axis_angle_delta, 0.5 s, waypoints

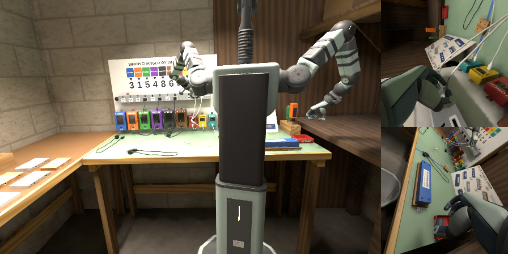R 333 -379 173, 0 0 -100, 42 91 0, 14, tips 14 21 90, 14 58 91, 5 37 62, -9 33 55. L 546 384 281, 60 16 -79, -25 97 0, 5, tips 15 -26 91, 15 -51 92, 5 -36 62, -9 -34 55. Base. Camera -885 -40 447, 92 31 -25, 30 -95 -5

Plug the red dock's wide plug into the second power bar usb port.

right position: -0.1 0.0 0.0; gripper: 1.4; thumb: 0.0 -0.1 0.0; index: 0.0 -0.1 0.0; middle: 0.0 0.0 0.0; ring: 0.0 0.0 0.0
left position: 0.7 0.2 0.0; gripper: 0.0; thumb: 0.0 -0.5 0.0; index: 0.1 0.4 0.0; middle: 0.0 0.0 0.0; ring: 0.0 0.0 0.0
base: 0.0 0.0 0.0
